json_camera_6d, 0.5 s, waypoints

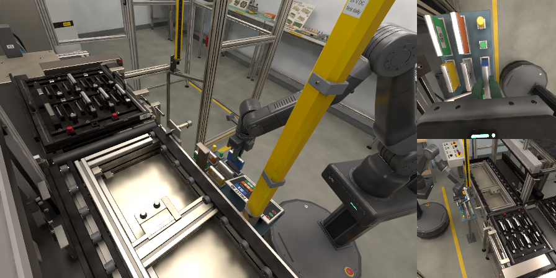R 114 74 850, -13 73 67, 75 -36 55, 14. Base. Camera 686, 13 -73 -67
{"arm": {"position": [0.114, 0.074, 0.850], "rotation": [-0.645, -0.576, 0.502, 0.752, -0.364, 0.549], "gripper": 0.014}, "base": [0.000, 0.000, 0.000]}

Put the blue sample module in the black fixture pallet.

{"arm": {"position": [0.141, -0.073, 0.715], "rotation": [-0.646, -0.575, 0.503, 0.752, -0.365, 0.549], "gripper": 0.000}, "base": [0.000, 0.000, 0.000]}
